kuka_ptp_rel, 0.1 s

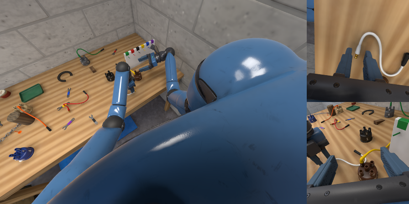R joints 34 27 81 72 -100 105, 606 -314 158, 46 82 -34, 87 -49 0, 94. L joints -40 41 65 1 -105 -45, 526 -161 60, 0 -2 -100, 100 9 0, 27. Torso joints 616. Base. Camera 80 -38 721, 35 -27 -90, -60 -80 0

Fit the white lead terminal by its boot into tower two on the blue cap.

R: PTP_REL {A1 0.00, A2 -0.01, A3 0.06, A4 0.01, A5 -0.01, A6 0.03}
L: PTP_REL {A1 -0.10, A2 -0.08, A3 -0.98, A4 -0.25, A5 1.05, A6 -0.98}
